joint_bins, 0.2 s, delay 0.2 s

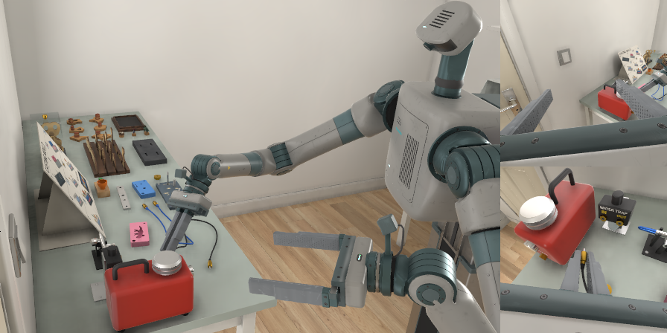R joints 47 25 -49 90 -119 59 6, 728 -21 96, 39 62 -68, 67 -70 -26, 12. L joints -7 42 40 138 -104 60 -3, 517 409 369, 90 -40 -16, -39 -92 4, 128. Torso joints 750. Base. Camera 628 1070 847, -9 -91 -41, -100 8 6

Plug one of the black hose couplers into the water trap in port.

127 117 132 121 107 127 155 1 128 128 128 128 128 128 128 255 128 128 128 128
